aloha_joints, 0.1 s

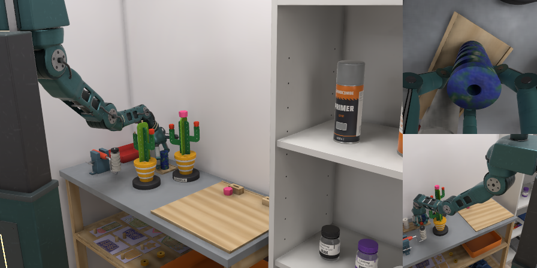R joints 1 42 42 -21 -49 -146, 655 -45 26, 0 0 -100, -90 45 0, 39, tips 0 -28 152, 24 14 152, -24 14 152. Torso joints 714. Base. Camera -993 -877 724, 89 34 -30, 35 -94 -3
[0.025, 0.735, 0.735, -0.371, -0.854, -2.549, 0.26, 0.000, -0.028, 0.152, 0.024, 0.014, 0.152, -0.024, 0.014, 0.152, 0.714, 0.000, 0.000, 0.000]

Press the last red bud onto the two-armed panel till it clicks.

[0.023, 0.735, 0.730, -0.373, -0.851, -2.546, 0.26, 0.000, -0.027, 0.152, 0.024, 0.014, 0.152, -0.024, 0.013, 0.152, 0.714, 0.000, 0.000, 0.000]
